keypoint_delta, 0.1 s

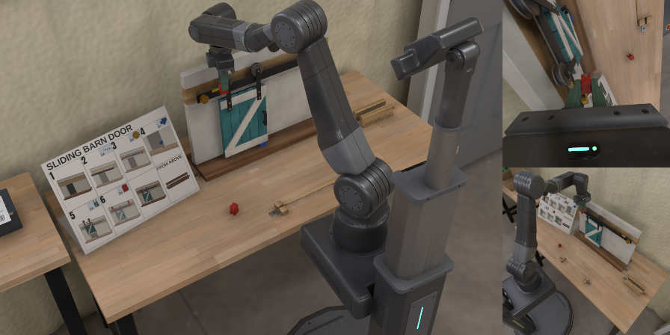R -132 1083 1566, -3 100 3, 28 4 -96, 17. Base. Camera 1430, -3 67 74, 100 4 0

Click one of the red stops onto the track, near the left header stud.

R474489520505501479503499514 B500500500
